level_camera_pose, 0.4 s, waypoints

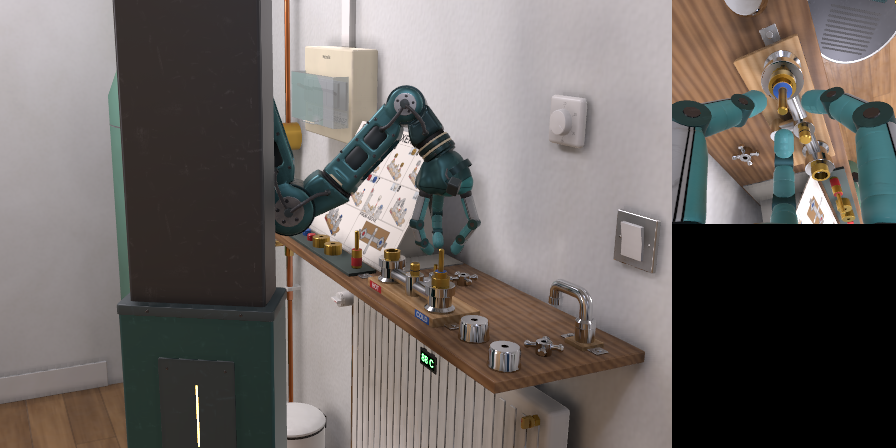R 182 371 1341, -1 100 0, -89 -1 46, 35, tips 0 -26 152, 22 13 153, -22 13 152. Base. Camera 1458, 0 24 97, 100 0 0
R546593585499600500411499546035t500500500i500500500m500500500 B500500500

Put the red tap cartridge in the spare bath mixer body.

R537587602500600500404500529035i500501500 B501500499
